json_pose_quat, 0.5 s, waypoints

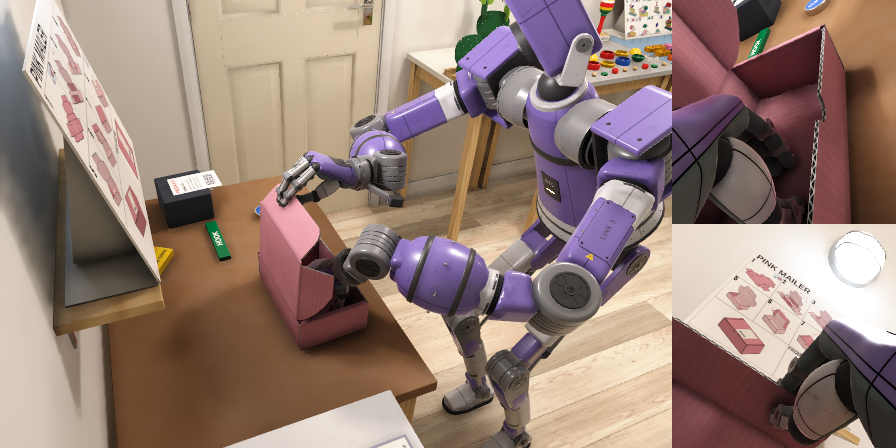R 642 -43 1023, 87 2 -49, 49 1 87, 0, tips 15 41 123, 22 52 126, 7 53 125, -10 42 58. L 597 30 817, 1 -2 -100, -51 86 -2, 29, tips 15 -28 123, 23 -71 125, 6 -72 125, -10 -41 65. Base. Camera 891 691 1538, -35 -73 -59, -91 41 2
{"right": {"position": [0.642, -0.043, 1.023], "rotation": [0.353, 0.603, 0.617, 0.363], "gripper": 0.000, "thumb": [0.015, 0.041, 0.123], "index": [0.022, 0.052, 0.126], "middle": [0.007, 0.053, 0.125], "ring": [-0.010, 0.042, 0.058]}, "left": {"position": [0.597, 0.030, 0.817], "rotation": [0.002, -0.262, 0.965, -0.008], "gripper": 0.029, "thumb": [0.015, -0.028, 0.123], "index": [0.023, -0.071, 0.125], "middle": [0.006, -0.072, 0.125], "ring": [-0.010, -0.041, 0.065]}, "base": [0.000, 0.000, 0.000]}

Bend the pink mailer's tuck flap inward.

{"right": {"position": [0.650, -0.043, 0.967], "rotation": [0.442, 0.541, 0.556, 0.451], "thumb": [0.018, 0.063, 0.113], "index": [0.020, 0.038, 0.120], "middle": [0.006, 0.040, 0.119], "ring": [-0.010, 0.043, 0.056]}, "left": {"position": [0.595, 0.033, 0.805], "rotation": [-0.003, -0.261, 0.965, 0.001], "gripper": 0.035, "thumb": [0.015, -0.022, 0.125], "index": [0.024, -0.072, 0.125]}, "base": [0.000, 0.000, 0.001]}
